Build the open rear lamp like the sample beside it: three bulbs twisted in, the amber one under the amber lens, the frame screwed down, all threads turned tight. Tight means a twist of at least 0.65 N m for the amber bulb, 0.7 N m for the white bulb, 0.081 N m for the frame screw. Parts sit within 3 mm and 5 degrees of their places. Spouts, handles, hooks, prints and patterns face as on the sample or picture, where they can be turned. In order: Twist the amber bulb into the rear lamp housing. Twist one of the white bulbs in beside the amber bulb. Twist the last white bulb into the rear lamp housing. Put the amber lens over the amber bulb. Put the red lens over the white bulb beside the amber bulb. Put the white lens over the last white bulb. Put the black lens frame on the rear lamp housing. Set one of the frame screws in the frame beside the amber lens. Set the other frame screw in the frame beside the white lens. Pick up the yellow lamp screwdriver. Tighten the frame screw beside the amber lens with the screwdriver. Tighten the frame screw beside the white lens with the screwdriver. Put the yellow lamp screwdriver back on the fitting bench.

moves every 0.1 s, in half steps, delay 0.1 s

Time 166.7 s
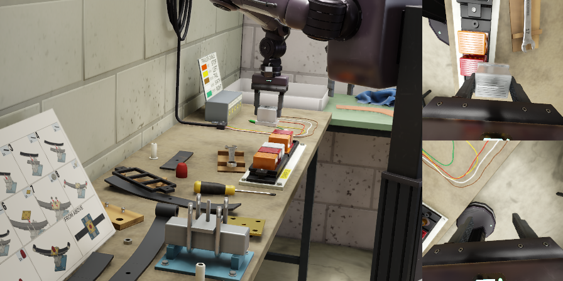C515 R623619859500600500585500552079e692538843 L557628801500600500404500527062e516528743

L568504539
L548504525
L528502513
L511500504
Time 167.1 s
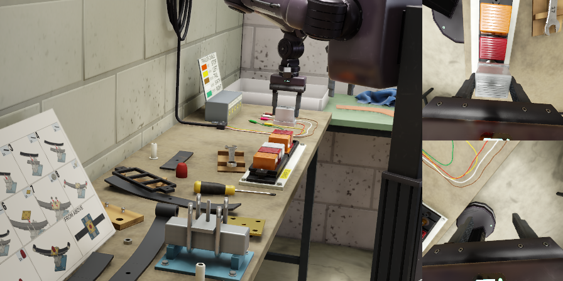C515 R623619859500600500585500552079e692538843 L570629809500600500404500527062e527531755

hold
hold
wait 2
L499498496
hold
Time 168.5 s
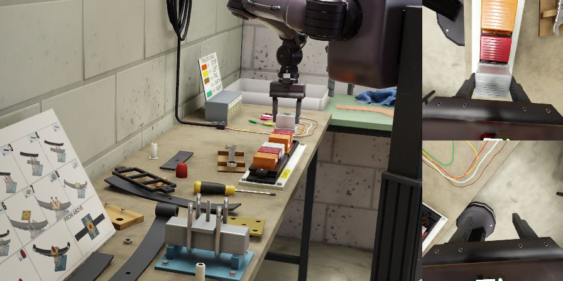C515 R623619858500600500585500552079e692538843 L571636809503600493404505526062e530535758

L500528498494500497500
L499518496
L499512496
L498504500
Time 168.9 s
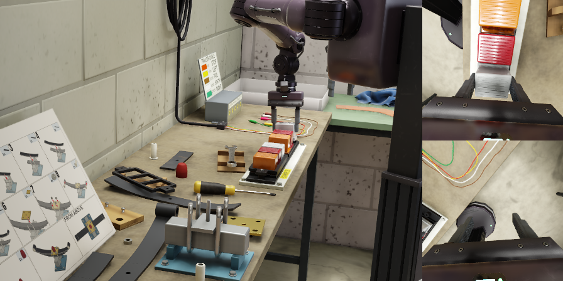C515 R623619858500600500585500552079e692538843 L571642809505599489404508526062e532540760

L498500502
L498500502504500501500
L498502500506500503500
L496502497509500506500
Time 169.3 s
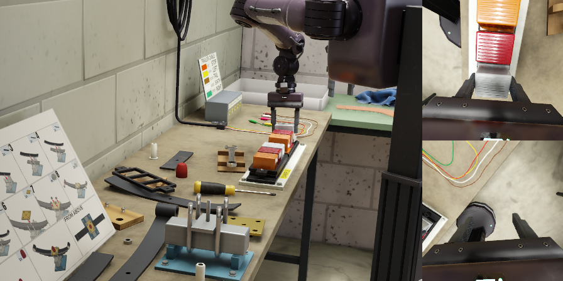C515 R623619859500600500585500552079e692538843 L570643810505599491404507526062e532541760

L499504496513500506500e492492497
L499506496511500504500
L499506496509500504500
L499506496
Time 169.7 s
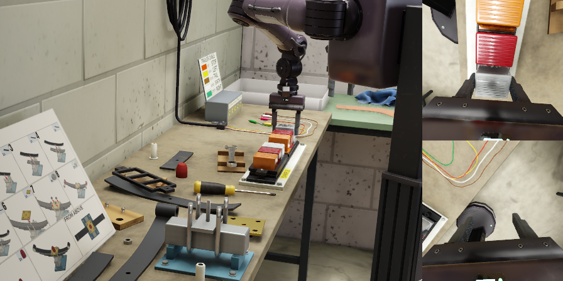C515 R623619858500600500585500552079e692537843 L571644809502600498404502526062e530540758

L499506496502500502500
hold
hold
L498498498502500500517
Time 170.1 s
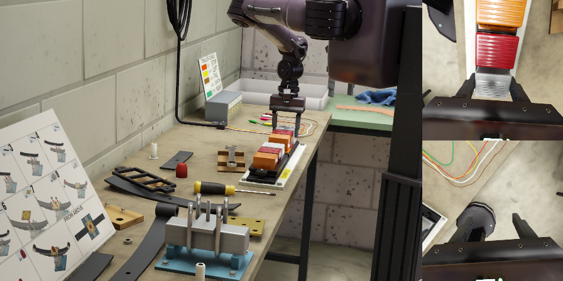C515 R623619858500600500585500552079e692537843 L571646809500600500403500526062e530541758

hold
hold
hold
hold
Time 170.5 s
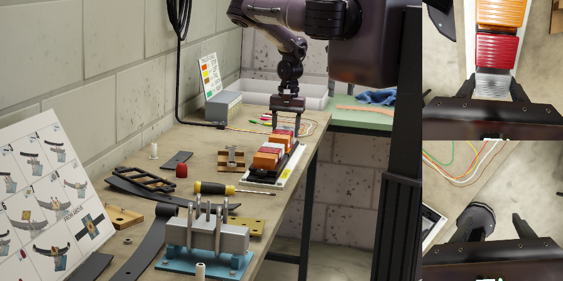C515 R623619858500600500585500552079e692537843 L571646809500600500403500526064e530541758

hold
hold
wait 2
E502500
E517500
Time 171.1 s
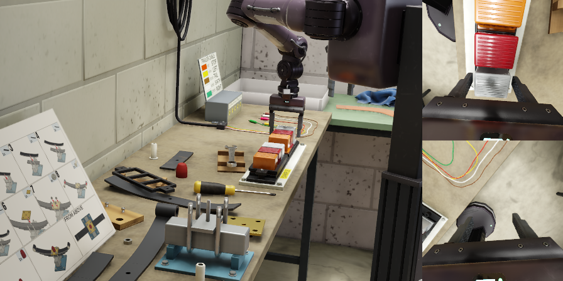C515 R623619858500600500585500552079e692537843 L570645809500600500403500526079e530540758

E544499
E578498
E608497
E630496
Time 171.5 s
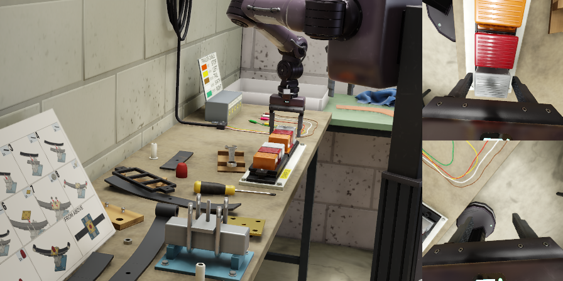C515 R623619858500600500585500552079e692537843 L570645809500600500403500526079e530540758

E639496
E634496
E615496
E586497
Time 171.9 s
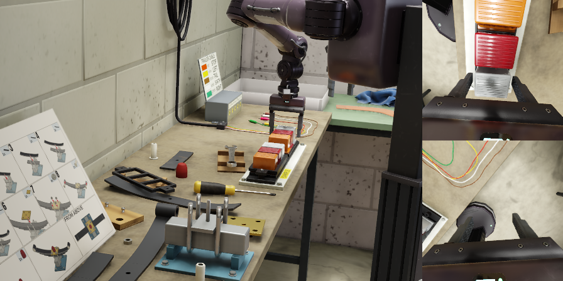C515 R623619858500600500585500552079e692537843 L570645809500600500403500526079e530540758

hold
hold
hold
hold
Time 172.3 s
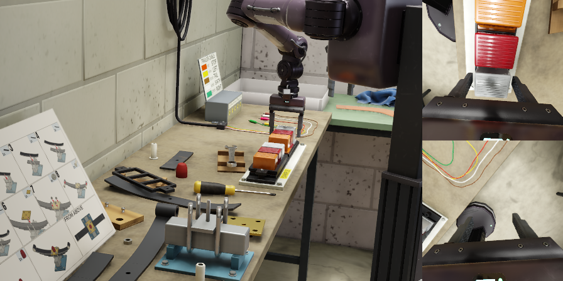C515 R623619858500600500585500552079e692537843 L570645809500600500403500526079e530540758

hold
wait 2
L499492496
L499482496
L498468494
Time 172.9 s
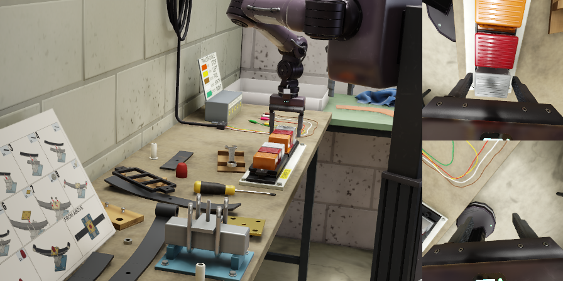C515 R623619858500600500585500552079e692537843 L570645809500600500403500526079e530540758

L494456489500498500524
L478454476500494500500
L464458460500490500500
L447470443500486500500
